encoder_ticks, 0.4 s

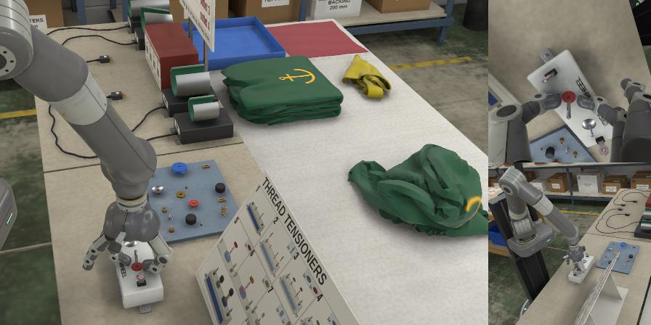R joints 22 30 44 136 -54 34 -113, 406 116 920, 0 0 -100, -96 27 0, 25, tips 0 -26 158, 30 99 174, 0 22 160, -30 100 174. Torso joints 820. Base. Camera 604 -798 1872, 2 81 -59, 100 1 5
2301,2393,2553,3594,1430,2438,759,25,0,-26,158,30,99,174,0,22,160,-30,100,174,820,0,0,2048

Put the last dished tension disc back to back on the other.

2315,2382,2569,3595,1444,2447,742,28,0,-27,158,30,122,159,0,25,160,-30,124,158,820,0,0,2048
